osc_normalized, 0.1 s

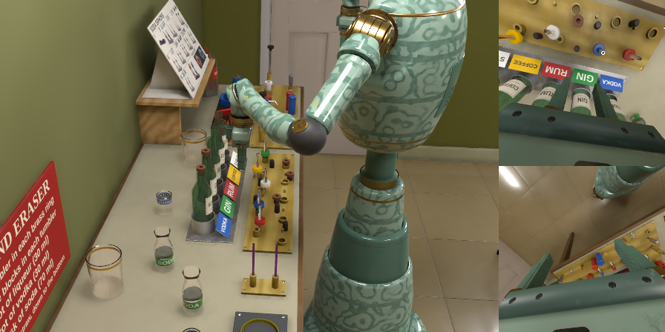R 256 -417 293, -1 0 -100, -1 100 0, 110. L 339 337 161, 0 0 -100, -35 94 0, 41. Base. Camera -301 1708 1011, 36 -79 -50, -91 -41 1

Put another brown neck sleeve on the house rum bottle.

[0.000, 0.000, 0.000, 0.000, 0.000, 0.000, -1.00, -0.083, -0.066, -0.091, 0.005, -0.004, 0.000, 0.25, 0.000, 0.000, 0.000]
